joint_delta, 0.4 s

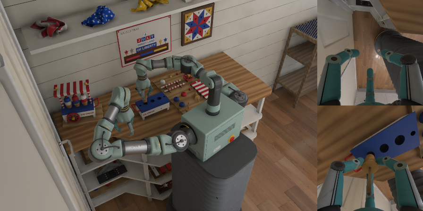R joints 103 -1 -100 58 -108 106 3, 577 38 160, 0 0 -100, -94 -34 0, 33, tips 0 -25 146, 21 12 145, -22 12 145. L joints 135 71 -99 128 -108 134 -54, 304 337 280, 0 0 -100, 42 -91 0, 60, tips 0 38 147, 33 -18 146, -33 -19 147. Torso joints 322. Base. Camera -633 795 1395, 59 -43 -68, -62 -79 -4

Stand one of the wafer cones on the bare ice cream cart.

R498506500528488487528485t500512495i486492494m514492494 L500500500500500500500501t500500499i500500500m500501500 B500500500
